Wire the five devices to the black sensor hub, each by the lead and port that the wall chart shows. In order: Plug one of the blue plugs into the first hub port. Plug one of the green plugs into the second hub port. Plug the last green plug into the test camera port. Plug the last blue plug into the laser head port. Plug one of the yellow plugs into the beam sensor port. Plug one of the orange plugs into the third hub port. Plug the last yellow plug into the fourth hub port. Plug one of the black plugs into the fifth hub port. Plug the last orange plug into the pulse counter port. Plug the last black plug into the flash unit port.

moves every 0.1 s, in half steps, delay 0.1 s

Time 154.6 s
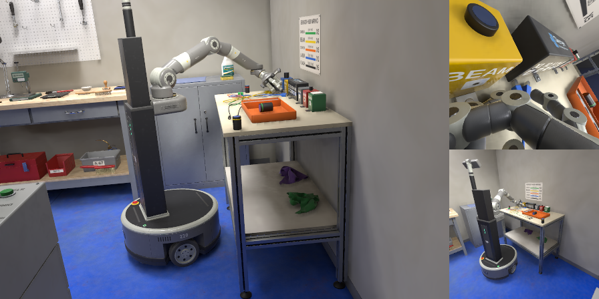C518 R581602841548543423457435437005t500491658i530448560m500519678r470448558e476527846

R505518487t500508501
Rt500506501
Rt500505501
Rt500505499
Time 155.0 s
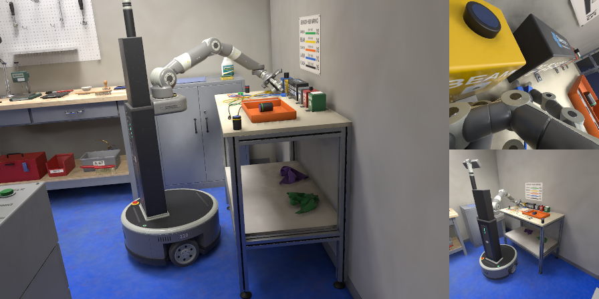C518 R582603840546544423457435437000t500502661i530448560m500518678r470448558e477528845

R497512500t500503499
hold
hold
hold
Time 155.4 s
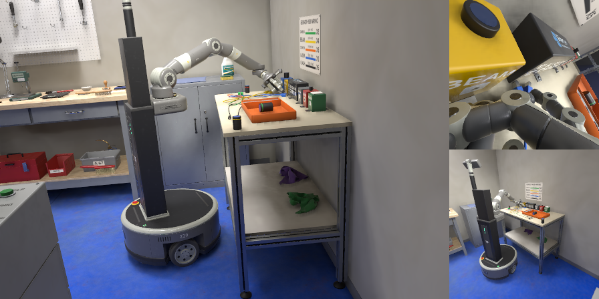C518 R582603840545544422457435438000t500504661i530448560m500520679r470448558e477529845

hold
R490502501497500497500
R480492499506500495500
R476480495513502493500
R476474495523502495500
